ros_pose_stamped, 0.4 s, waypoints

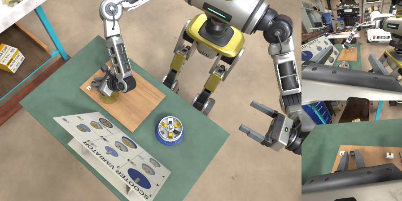R 512 -333 27, 17 -81 -56, -98 -21 0, 21. L 403 283 307, 1 -100 -7, -96 1 -30, 110. Base. Camera 794 141 1002, -34 -20 -92, -56 83 3
right_pose: {position: {x: 0.5116, y: -0.3326, z: 0.0265}, orientation: {x: 0.687, y: -0.557, z: 0.362, w: 0.294}}
right_gripper: {position: 0.0207}
left_pose: {position: {x: 0.4025, y: 0.2831, z: 0.3067}, orientation: {x: 0.436, y: -0.587, z: 0.550, w: 0.403}}
left_gripper: {position: 0.1100}
base: {forward: 0.0000, left: 0.0000, turn_left: 0.000}

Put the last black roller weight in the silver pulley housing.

right_pose: {position: {x: 0.5123, y: -0.3370, z: 0.0135}, orientation: {x: 0.687, y: -0.557, z: 0.362, w: 0.294}}
left_pose: {position: {x: 0.4024, y: 0.2831, z: 0.3067}, orientation: {x: 0.436, y: -0.587, z: 0.550, w: 0.403}}
base: {forward: -0.0001, left: 0.0000, turn_left: 0.000}
